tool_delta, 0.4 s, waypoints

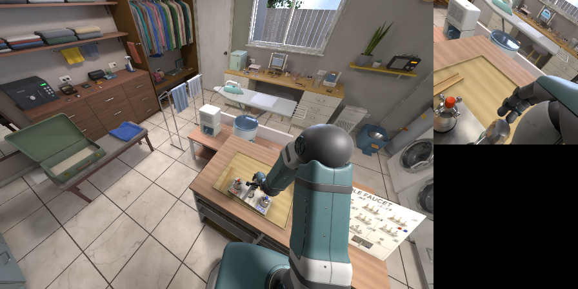R 219 768 427, -20 98 7, 36 0 93, 43, tips 13 18 124, 24 75 125, 6 77 125. Base. Camera 941, 0 71 70, 100 0 0

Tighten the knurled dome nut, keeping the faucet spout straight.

R500501499501491488498t501501500i500499500m500497500 B500500500
